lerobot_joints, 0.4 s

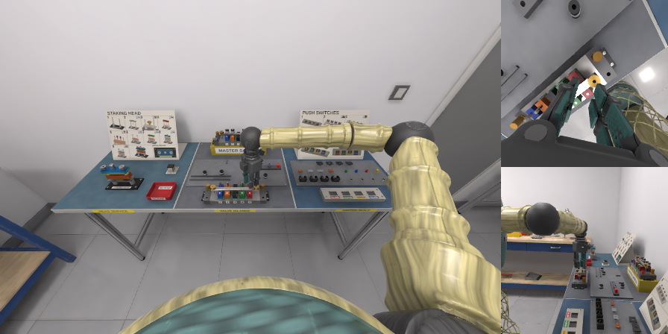R joints 95 43 81 116 -90 -83 138, 656 -108 112, 1 0 -100, -91 -41 -1, 28. Torso joints 681. Head -10 42. Camera 133 -15 678, 73 -12 -67, -17 -99 0
{"j1.pos": 94.9, "j2.pos": 43.1, "j3.pos": 80.9, "j4.pos": 115.7, "j5.pos": -89.8, "j6.pos": -83.0, "j7.pos": 137.8, "grip.pos": 25, "t1.pos": 680.6, "pan.pos": -9.7, "tilt.pos": 42.0}

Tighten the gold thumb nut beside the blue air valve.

{"j1.pos": 94.8, "j2.pos": 36.8, "j3.pos": 81.3, "j4.pos": 112.6, "j5.pos": -89.0, "j6.pos": -83.1, "j7.pos": 99.1, "grip.pos": 25, "t1.pos": 678.8, "pan.pos": -9.7, "tilt.pos": 42.0}
